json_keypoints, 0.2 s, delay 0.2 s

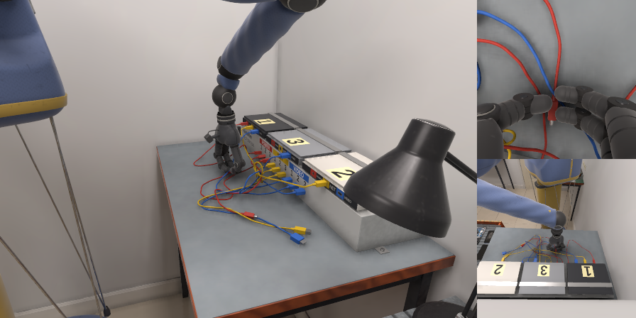R 602 -293 18, 7 -1 -100, 22 98 1, 3, tips 0 -17 160, 15 7 161, -15 9 161. Camera -112 -1038 464, 66 66 -36, 70 -71 -1
{"arm": {"points": [593.6, -292.0, 137.3, 599.9, -304.4, 17.6, 604.9, -282.2, 17.7], "thumb": [0.0, -17.2, 159.9], "index": [15.2, 6.7, 161.1], "middle": [-15.2, 9.3, 160.6]}}

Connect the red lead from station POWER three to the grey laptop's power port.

{"arm": {"points": [605.5, -302.2, 201.3, 610.3, -312.2, 81.4, 615.2, -292.8, 81.7], "thumb": [0.0, 9.7, 140.5], "index": [15.2, -15.2, 145.7], "middle": [-15.2, -13.6, 146.2]}}
